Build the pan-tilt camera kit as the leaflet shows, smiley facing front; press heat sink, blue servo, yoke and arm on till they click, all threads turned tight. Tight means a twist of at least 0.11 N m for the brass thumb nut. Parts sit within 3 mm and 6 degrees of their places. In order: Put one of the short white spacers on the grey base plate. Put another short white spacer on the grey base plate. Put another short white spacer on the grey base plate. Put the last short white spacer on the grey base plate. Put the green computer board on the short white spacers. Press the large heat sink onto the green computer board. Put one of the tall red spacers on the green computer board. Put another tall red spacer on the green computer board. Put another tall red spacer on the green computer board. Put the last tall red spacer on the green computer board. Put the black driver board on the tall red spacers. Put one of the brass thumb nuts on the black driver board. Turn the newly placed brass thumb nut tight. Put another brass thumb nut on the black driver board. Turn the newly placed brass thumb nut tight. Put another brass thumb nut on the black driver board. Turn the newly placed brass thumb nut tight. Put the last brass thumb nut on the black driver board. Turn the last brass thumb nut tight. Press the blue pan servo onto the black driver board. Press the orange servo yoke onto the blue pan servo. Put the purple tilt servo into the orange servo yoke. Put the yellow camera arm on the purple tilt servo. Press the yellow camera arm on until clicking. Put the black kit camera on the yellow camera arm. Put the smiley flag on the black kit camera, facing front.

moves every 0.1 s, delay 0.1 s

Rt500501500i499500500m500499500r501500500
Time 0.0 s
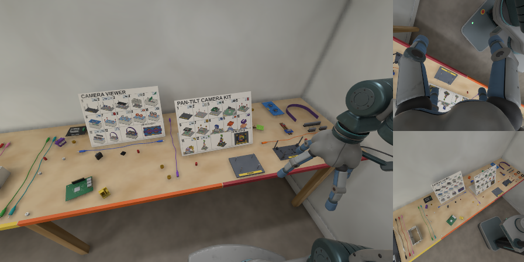C543 R586608319500600500400500503160t500407658i593500658m500593658r407500658e578552249 E501543

R503500507500505500500t500512500i488500500m500488500r512500500
R508499519500514500500
R512499531500522500500t500511499i489500499m500489499r511500499e496498531
R514498538500527500500t500510499i490500499m500490499r510500499e493498539
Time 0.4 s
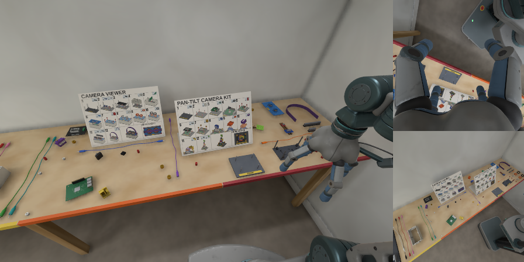C543 R589608326500600500402500521144t500419658i582500658m500582658r418500658e578551256 E501543

R515497541500529500500t500511500i489500500m500489500r511500500e494498542
R516495542500530499500t500513500i488500500m500488500r512500500
R516495542500530499500t500513500i488500500m500488500r512500500
R516495542501530499500t500512500i488500500m500488500r512500500
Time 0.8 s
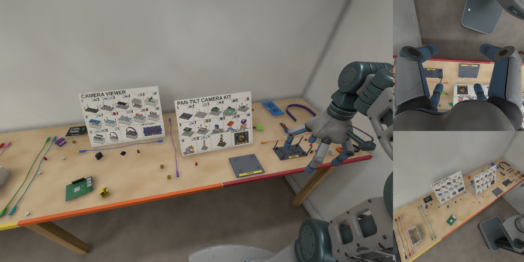C543 R596608343500600499420500560115t500434657i569500658m500569658r431500658e578550274 E501543

R516496542501530500500t500512500i488500500m500488500r512500500
R516497541501530500500t500512500i488500500m500488500r512500500
R516499542501530500500t500512500i488500500m500488500r512500500
R516500542501530499500t500512500i488500500m500488500r512500500
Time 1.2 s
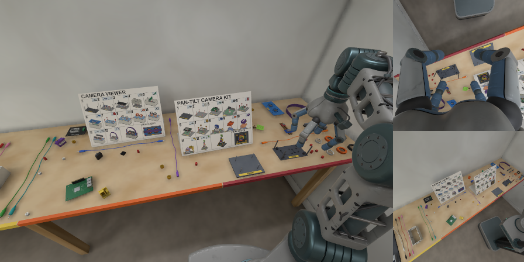C543 R603606360499600500452500588087t500449657i555500658m500555658r445500658e580552293 E501543

R517500542500530499500t500512500i488500500m500488500r512500500
R517499542500530499500t500512500i488500500m500488500r512500500
R517499542500530499500t500512500i488500500m500488500r512500500
R516498541501530499500t500505500i487500500m500487500r513500500
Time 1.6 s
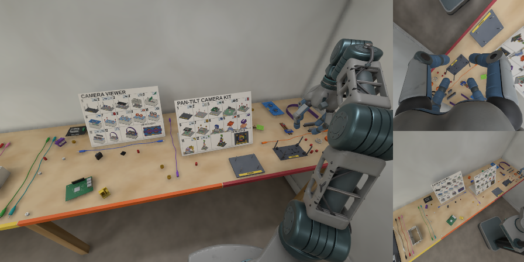C543 R609606376500600499489501599061t500462657i542500658m500542658r458500658e582556309 E501543

R515498538501527499500t500504500i494500500m500494500r506500500
R513499534501524499500t500502500i494500500m500494500r506500500
R509500523500516500500t500505499i495500498m500495498r505500498
R504500510500507500500t500510497i486500495m500486495r514500495
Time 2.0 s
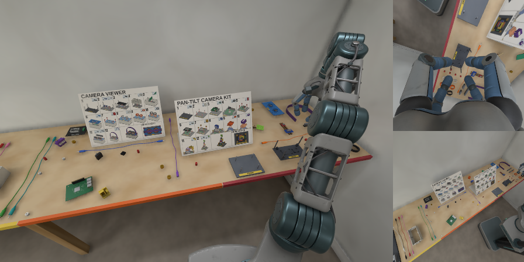C543 R615605391500600499527501596044t500469657i532500657m500532657r468500657e586571333 E501543

Rt500500501i499500500m500499500r501500500
Rt500497501
hold
hold
